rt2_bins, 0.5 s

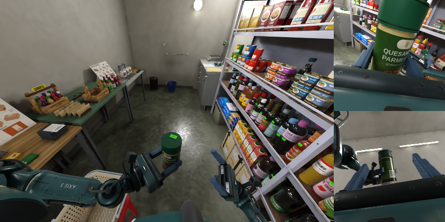R 358 -116 1047, 12 65 75, 99 -17 -1, 100. L 356 39 1070, 70 -71 -1, -71 -70 1, 66. Base. Head 10 35. Camera 116 15 1439, 81 14 -57, 17 -98 0

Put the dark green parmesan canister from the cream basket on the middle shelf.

0 128 128 128 128 128 128 23 128 128 128 128 128 128 126 148 122 94 128 128
